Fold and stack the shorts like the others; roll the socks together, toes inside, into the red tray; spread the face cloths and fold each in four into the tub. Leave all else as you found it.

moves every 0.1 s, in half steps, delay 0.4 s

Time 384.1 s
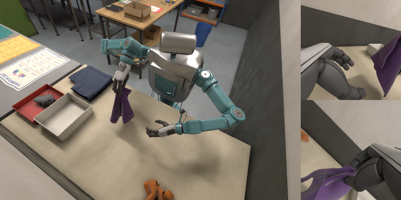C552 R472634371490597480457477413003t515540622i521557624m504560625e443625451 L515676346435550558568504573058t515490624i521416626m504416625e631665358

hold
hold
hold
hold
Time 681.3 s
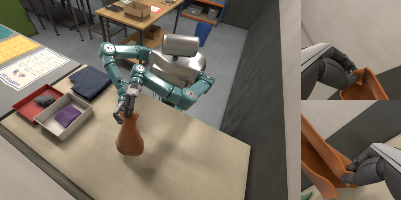C552 R478679350561521423421500438000t517539626i523552626m505548625e438635454 L485627333489563423492577564001t514457622i522441626m504441626e555637365

R500498500503490505500 L503498500503506503500
R499494501508480512500 L507498501506514502500
R496492504512476516500 L510498501509518502500
R496492507512474516500 L511500502509518502500
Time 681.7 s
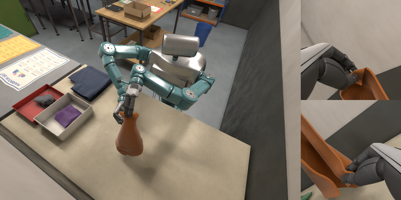C552 R478679350561521423421500438000t517539626i523552626m505548625e438635454 L485627333489563423492577564001t514457622i522441626m504441626e555637365

R496492507512474516500 L513498503509516502500
R496490507512476516500 L513498503507516501500
R498488509512476516500 L516498503507518501500
R498488511512476516500 L517500502509518502500
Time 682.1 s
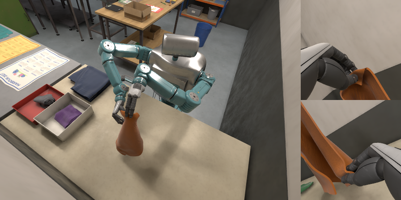C552 R478678351568531434431498428000t517539626i523552626m505548625e437632457 L486626333481566428497573568001t514457622i522441626m504441626e559638362

R498488514512476516500 L519500503509516502500
R498486514511476515500e490510515 L519498506509516502500
R497486516511478518500e490512515 L520498507509518502500
R495486517510482519500e497498513 L522500506509518502500
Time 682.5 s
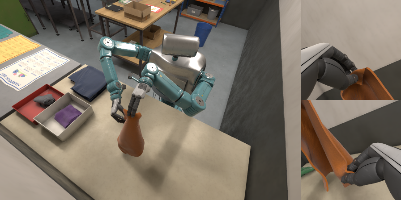C552 R478676354575547453447498415000t517539626i523552626m505548625e436630461 L489626334470570436506569572001t515457622i522441626m504441626e566640356

R500482518507488522500e505478510 L523502507507516501500e537508482
R501480520506490524500e512464511 L523502507507516501500
R501480523504492525500e515460510 L525500508507516504500
R503482524504492525500e518458510 L526502510509518502500
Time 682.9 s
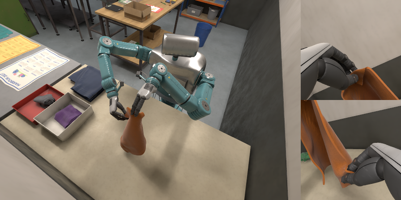C552 R477674357575558467460499408000t517539626i523552626m505548625e435631464 L492626335462573443513565575001t515457622i522441626m504442626e571642353

R503480524506492524500e515464513 L526502510509518502500
R503478524507492525500e512472513 L526504510509518502500
R501478523507492525500e507480517 L526506510509516502500
R503478524504492525500e505484515 L528506511507516501500
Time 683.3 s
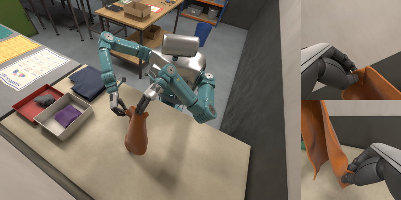C552 R477670363564573475468496405000t517540626i523552626m505548625e438622467 L498627338453575454523561576001t515457622i522441626m504442626e581645349

R503478524504492525500e505486512 L528506511507518501500
R504478525506492524500e503490511 L528508514509518502500
R504476525506494524500e502492513 L528510514509516502500
R504476525504494522500e502492513 L528510514509516502500
